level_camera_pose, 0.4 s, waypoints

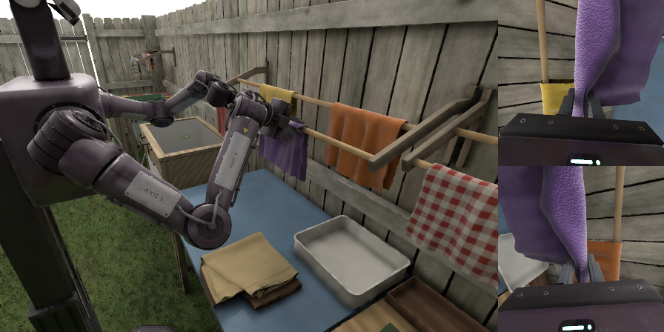R 153 258 802, 80 42 43, 37 -91 20, 23. L 62 258 971, 80 43 43, -38 90 -20, 23. Base. Camera 811, 0 44 90, 100 1 0
R538565451580542543537409520023 L516565493580543543462590480023 B500500500

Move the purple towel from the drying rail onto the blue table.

R537564450580542543537409520021 L514564492580542543462591480020
